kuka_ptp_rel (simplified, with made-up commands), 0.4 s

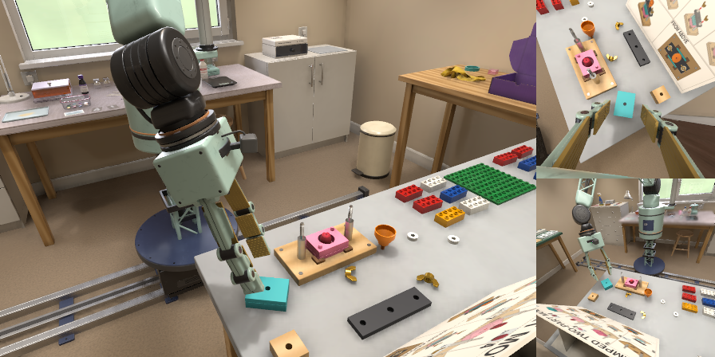R joints 10 59 84 34 32 86, 983 -73 86, 21 26 -94, 82 -57 2, 76. Torso joints 229. Camera 1393 -245 500, -78 39 -49, 46 89 -3

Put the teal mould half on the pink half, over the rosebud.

PTP_REL {A1 0.16, A2 1.58, A3 -1.31, A4 0.25, A5 0.79, A6 1.30}
